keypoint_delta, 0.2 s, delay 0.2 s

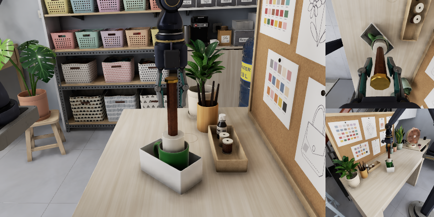R 13 227 605, 0 100 0, 100 0 4, 40. Camera 454, -2 38 92, 100 4 0

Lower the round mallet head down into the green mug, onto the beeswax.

R500493500481500499518500501
